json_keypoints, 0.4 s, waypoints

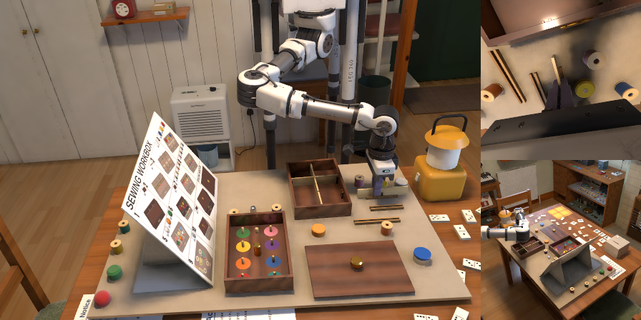R 682 113 51, 0 0 -100, -100 0 0, 3. Base. Camera 1575 -206 789, -83 -5 -56, 0 100 -9
{"arm": {"points": [681.5, 112.6, 170.6, 693.1, 112.8, 50.6, 670.4, 112.9, 50.5]}, "base": [0.0, 0.0, 0.000]}

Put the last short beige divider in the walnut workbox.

{"arm": {"points": [681.6, 86.0, 221.9, 691.5, 86.5, 101.9, 671.5, 86.4, 101.9]}, "base": [-0.3, -0.2, 0.000]}
